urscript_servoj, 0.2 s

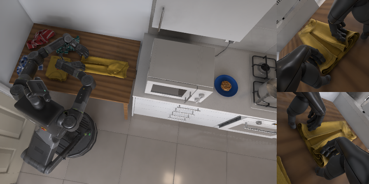R joints 97 -9 -99 79 55 -105 123, 511 91 797, 6 -4 -100, 80 -60 7, 39, tips 15 20 125, 21 74 125, 4 74 126, -12 74 122, -28 76 109. L joints 84 27 -67 53 107 -76 -68, 629 133 797, 1 -7 -100, -5 100 -7, 39, tips 15 -20 124, 21 -74 125, 5 -74 125, -12 -74 121, -27 -77 109. Torso joints 178. Base. Camera 31 -696 2441, 32 13 -94, 49 -87 5
servoj([1.6924, -0.1642, -1.7203, 1.3741, 0.9601, -1.8384, 2.1541]) # right
rq_move(151) # right
set_thumb([0.015, 0.020, 0.125]) # right
set_index([0.021, 0.074, 0.125]) # right
set_middle([0.004, 0.074, 0.126]) # right
set_ring([-0.012, 0.074, 0.122]) # right
set_little([-0.028, 0.076, 0.109]) # right
servoj([1.4649, 0.4626, -1.1749, 0.9282, 1.8640, -1.3234, -1.1807]) # left
rq_move(151) # left
set_thumb([0.015, -0.020, 0.124]) # left
set_index([0.021, -0.074, 0.125]) # left
set_middle([0.005, -0.074, 0.125]) # left
set_ring([-0.012, -0.074, 0.121]) # left
set_little([-0.027, -0.077, 0.109]) # left
set_torso([0.178])
set_base([0.000, 0.000, 0.0000])

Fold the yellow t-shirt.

servoj([1.6880, -0.1636, -1.7246, 1.3680, 0.9581, -1.8309, 2.1518]) # right
rq_move(175) # right
set_thumb([0.015, 0.025, 0.125]) # right
set_index([0.021, 0.070, 0.125]) # right
set_middle([0.004, 0.068, 0.126]) # right
set_ring([-0.012, 0.068, 0.122]) # right
set_little([-0.028, 0.070, 0.109]) # right
servoj([1.4616, 0.4590, -1.1748, 0.9236, 1.8639, -1.3212, -1.1844]) # left
rq_move(172) # left
set_thumb([0.015, -0.025, 0.124]) # left
set_index([0.021, -0.070, 0.125]) # left
set_middle([0.004, -0.070, 0.125]) # left
set_ring([-0.012, -0.070, 0.121]) # left
set_little([-0.027, -0.073, 0.109]) # left
set_base([0.000, 0.000, 0.0001])
